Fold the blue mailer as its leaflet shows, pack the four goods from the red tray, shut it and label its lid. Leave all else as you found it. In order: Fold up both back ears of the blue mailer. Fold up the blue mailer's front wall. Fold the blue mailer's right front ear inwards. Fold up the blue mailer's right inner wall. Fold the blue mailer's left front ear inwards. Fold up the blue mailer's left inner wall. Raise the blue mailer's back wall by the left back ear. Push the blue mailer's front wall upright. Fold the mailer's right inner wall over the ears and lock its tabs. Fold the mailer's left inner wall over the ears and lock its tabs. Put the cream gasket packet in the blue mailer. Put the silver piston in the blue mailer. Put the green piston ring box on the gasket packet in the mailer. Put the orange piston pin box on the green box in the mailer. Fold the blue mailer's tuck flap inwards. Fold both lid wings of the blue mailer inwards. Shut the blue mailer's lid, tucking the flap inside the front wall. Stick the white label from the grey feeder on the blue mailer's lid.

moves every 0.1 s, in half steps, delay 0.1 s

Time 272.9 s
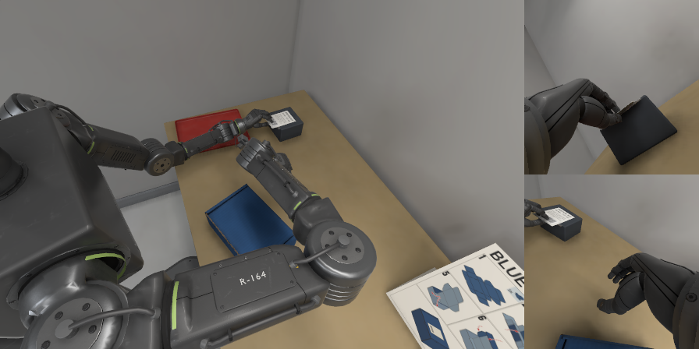C555 R511648362485597521589505545040t513513604i517566605m504566605r490567602l477568592e527588274 L511669440578550538455587478000t513468605i518455606m503455606r489457602l477456592e417645369

Lt501493497i500502498m500503498
hold
hold
hold
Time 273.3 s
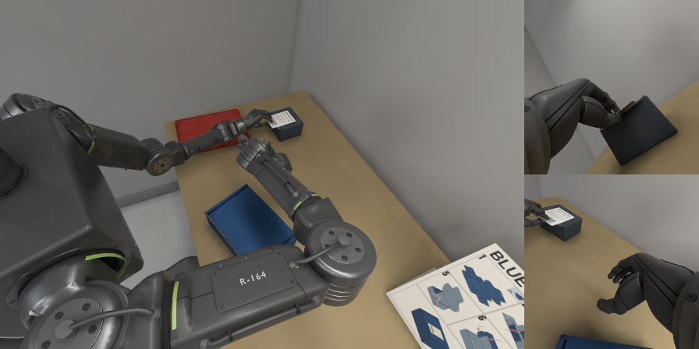C555 R511648362484597520589505545040t513513604i517566605m504566605r490567602l477568592e527588274 L511669440578550538455587478000t513467604i518455605m503455605r489457602l476459592e417644369

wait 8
L497498497
L493498496
L490496494
L485494491
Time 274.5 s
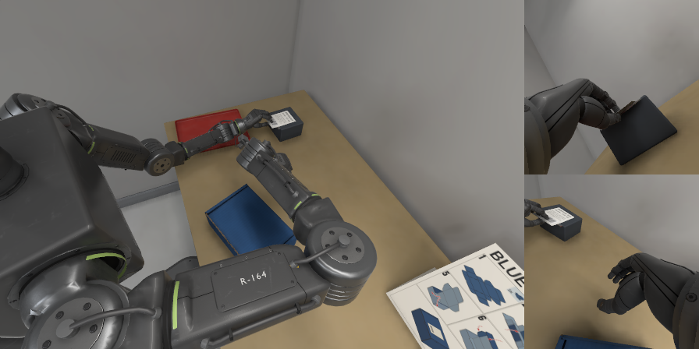C555 R511648362484597520589505545040t513513604i517566605m504566605r490567602l477568592e527588274 L511669440578550538455587478000t513467604i518455605m503455606r489457602l477459592e417645369

L483488490
L480482489
L479472491
L486462493
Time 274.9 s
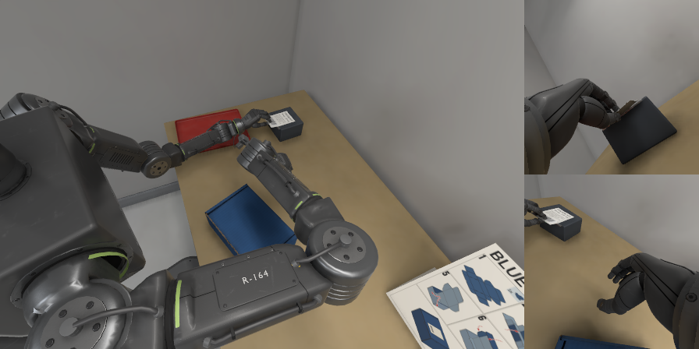C555 R511648362484597520589505545040t513513604i517566605m504566605r490567602l477568592e527588274 L508667439578550538455587478000t513466604i518455605m503456605r489457602l477459592e413647368

L493456496
L497450497
L498436499
L497414497
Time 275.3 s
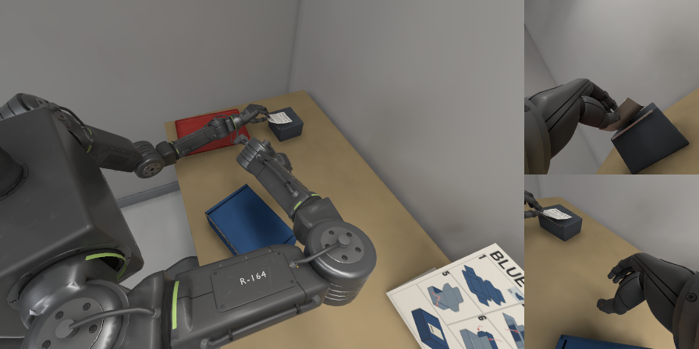C555 R511648362484597520589505545040t513513604i517566605m504566605r490567602l477568592e527588274 L507660439578550538455586478000t513465604i518455605m503456605r489458602l477459592e408648369

L497394497
L497384497
L497404497
L497440497
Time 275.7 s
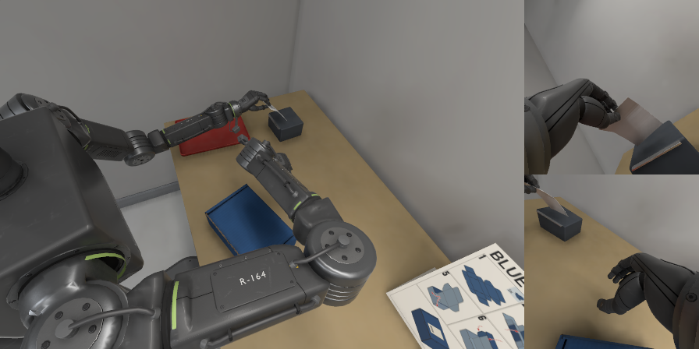C555 R511648362484597520589505545040t513513604i517566605m504566605r490567602l477568592e527588274 L507644439578550538455587478000t513465604i518455605m503456605r489458602l477459592e400644378

hold
hold
hold
hold
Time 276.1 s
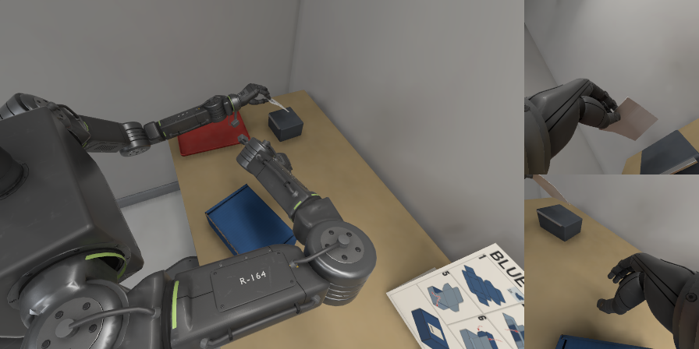C555 R511648362484597520589505545040t513513604i517566605m504566605r490567602l477568592e527588274 L507639438578550538455587478000t513465604i518455605m503456605r489458602l477459592e396640384

hold
Lt501497499i499504499 B495495500
B486487500
B476477500
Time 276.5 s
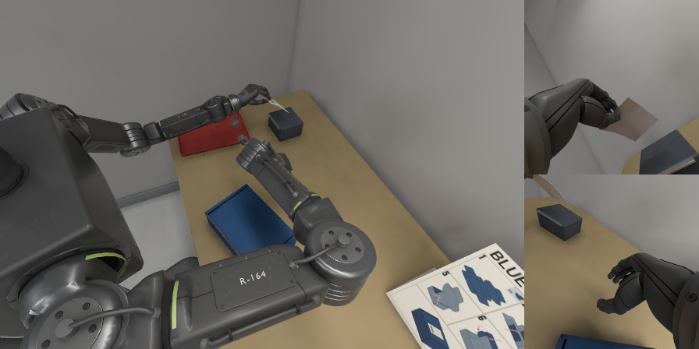C555 R511649361484597520589505545040t513513604i517566605m504566605r490567602l477568592e527588273 L507640438578550538455586478000t513466604i518455605m503457605r489458602l477459592e396641383

B468469500
B461462500
B455458500
B453455501
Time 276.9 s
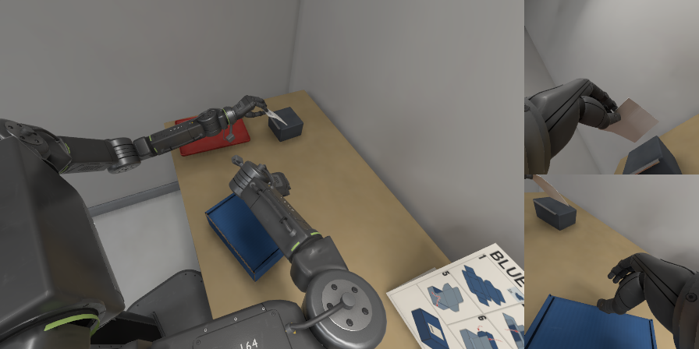C555 R508648341485597521589505545040t513513604i517566605m504566605r490567602l477568592e525588256 L504639417578550538455587478000t513466604i517456605m503457605r489458602l477459592e393641366

L500498500 B453455501
B455456500
B458460500
B465466500
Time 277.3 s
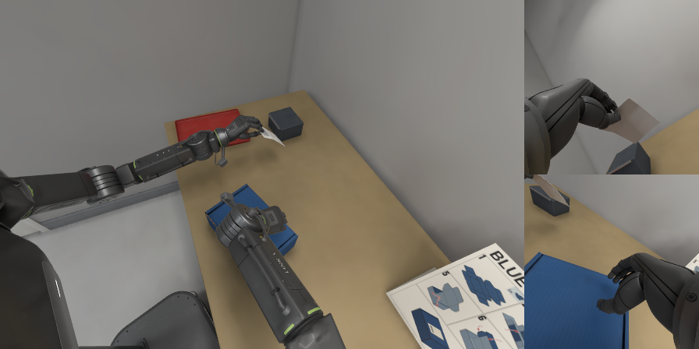C555 R504648315485597521589505545040t513513604i517566605m504566605r490567602l477568592e521588230 L500639391578550538455587478000t513466604i517456605m503457605r489458602l477459592e389641340

B473475500
B482484500
B492493500
hold
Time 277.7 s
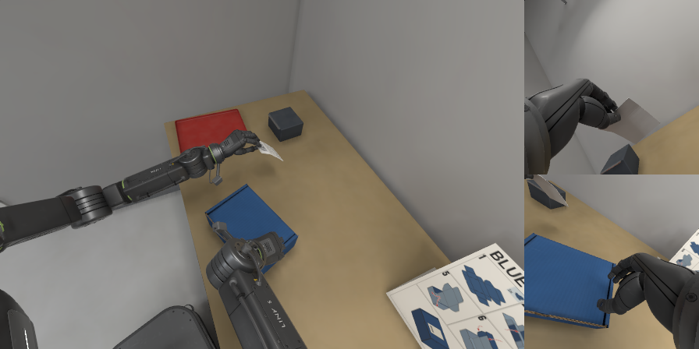C555 R502648301484597521589505546040t513513604i517566605m504566605r490567602l477568592e518588214 L498638377578550538455587478000t513466604i517456605m503457605r489458602l477459592e387641324

hold
hold
hold
hold
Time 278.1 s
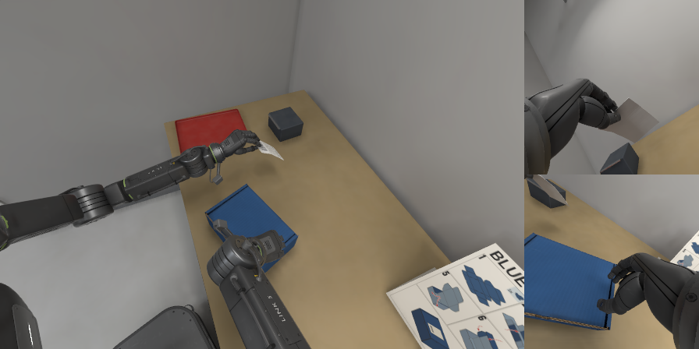C555 R502649302484597520589505545040t513513604i517566605m504566605r490567602l477568592e518588214 L498639379578550538455587478000t513466604i517456605m503457605r489458602l477459592e387640323

Lt500496499m501501500
hold
hold
R511498503504480491500 L495500441502494501500
